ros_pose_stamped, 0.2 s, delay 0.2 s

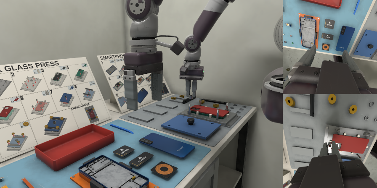R 460 -108 88, 7 -13 -99, -94 -33 -2, 15. L 369 308 174, 1 0 -100, 2 -100 0, 88. Base. Camera 38 686 322, 65 -72 -25, -75 -66 -4
right_pose: {position: {x: 0.4597, y: -0.1078, z: 0.0878}, orientation: {x: 0.814, y: -0.577, z: 0.065, w: 0.034}}
right_gripper: {position: 0.0150}
left_pose: {position: {x: 0.3691, y: 0.3078, z: 0.1744}, orientation: {x: 1.000, y: 0.010, z: 0.004, w: 0.000}}
left_gripper: {position: 0.0883}
base: {forward: 0.0000, left: 0.0000, turn_left: 0.000}

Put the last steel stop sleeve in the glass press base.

right_pose: {position: {x: 0.3717, y: -0.0708, z: 0.0953}, orientation: {x: 0.753, y: -0.655, z: 0.051, w: 0.042}}
right_gripper: {position: 0.0095}
left_pose: {position: {x: 0.3688, y: 0.3077, z: 0.1745}, orientation: {x: 1.000, y: 0.010, z: 0.005, w: 0.001}}
base: {forward: 0.0001, left: -0.0002, turn_left: 0.000}
